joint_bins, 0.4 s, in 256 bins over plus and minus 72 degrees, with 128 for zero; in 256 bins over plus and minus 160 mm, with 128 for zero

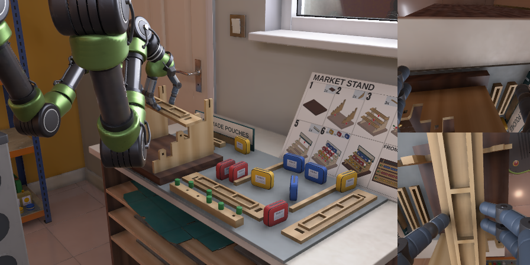R joints -38 21 119 -34 -103 -145, 505 27 1070, 10 3 -99, -96 26 -9, 37, tips 0 -27 145, 12 28 147, -12 28 146. L joints 20 19 105 37 -85 158, 607 300 1000, 10 -29 -95, 95 -26 18, 126, tips 0 75 145, 12 -74 147, -12 -74 147. Torso joints 646. Base. Camera -421 -873 1419, 73 60 -33, 63 -78 -3

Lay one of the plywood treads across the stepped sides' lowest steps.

117 123 117 128 130 139 45 128 128 128 128 128 128 128 128 128 128 128 128 128 128 128 255 128 128 128 128 128 128 128 128 128 128 128 128 128
